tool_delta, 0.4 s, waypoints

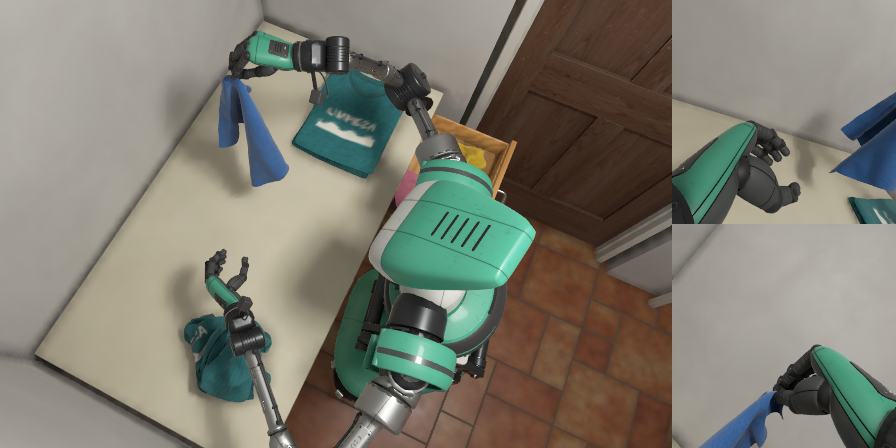R -196 865 669, -71 71 5, -70 -71 6, 0, tips 14 42 125, 21 51 126, 6 51 126, -13 47 122, -28 49 110. L -232 1146 343, 21 40 89, 96 6 -26, 38, tips 15 -20 124, 21 -73 125, 4 -73 125, -12 -74 122, -28 -76 109. Base. Camera 2187, 2 93 35, 100 -2 0

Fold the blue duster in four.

R556497495500509492501t507540478i498480490m500487493l500500500 L512505517512516492499t500500500l500500500 B500500500
